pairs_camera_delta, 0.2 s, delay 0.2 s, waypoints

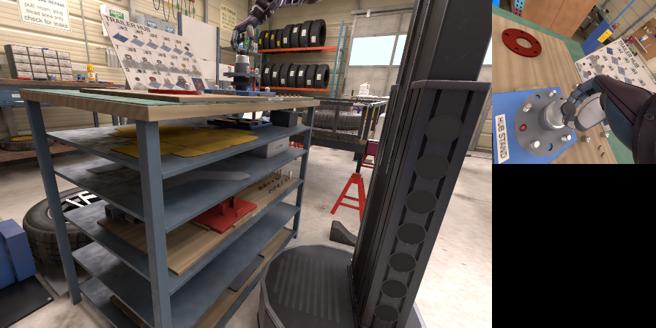R -14 -415 843, -5 95 31, -99 -1 -12, 22, tips 12 19 104, 20 54 105, 5 53 105, -8 36 47, -18 35 43. Base. Camera 891, 5 -95 -30

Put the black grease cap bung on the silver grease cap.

position x=+0 y=+8 z=+2 grip=+5 thumb thumb_x=+0 thumb_y=-4 thumb_z=+0 index index_x=+0 index_y=+3 index_z=+0 middle middle_x=+0 middle_y=+3 middle_z=+0 ring ring_x=+0 ring_y=-1 ring_z=+1 little little_x=+0 little_y=+0 little_z=+0 | base forward=+0 left=+0 turn_left=+0.0
